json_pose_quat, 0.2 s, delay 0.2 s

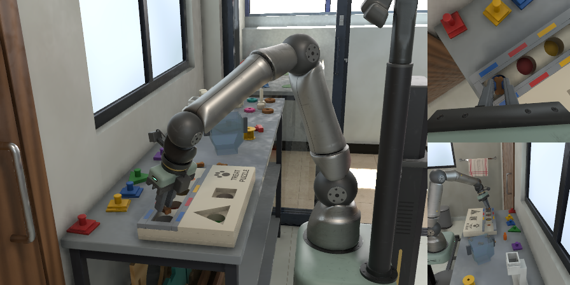R 451 243 77, 35 -20 -92, -49 -87 0, 18. Camera 107 1162 569, 21 -92 -33, -98 -21 -3
{"arm": {"position": [0.451, 0.243, 0.077], "rotation": [0.051, 0.947, -0.249, 0.198], "gripper": 0.018}}

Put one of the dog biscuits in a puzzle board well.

{"arm": {"position": [0.451, 0.244, 0.051], "rotation": [0.051, 0.946, -0.248, 0.202], "gripper": 0.015}}
